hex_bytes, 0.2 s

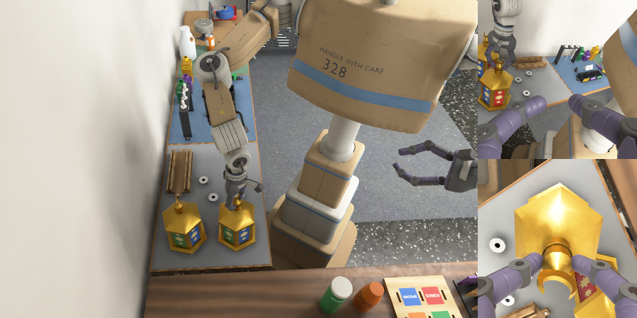R -11 853 539, 0 100 0, -50 0 -87, 24, tips 0 -21 146, 0 20 146. L 379 560 467, -73 35 58, 45 -39 80, 20, tips 0 18 146, 0 -18 146. Base. Camera 1074, 0 77 64, 100 0 0

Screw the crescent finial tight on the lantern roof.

7FE8057FE7FD7FE358C258007DB80480082E806802800804800800800D89800800800800800800800800800
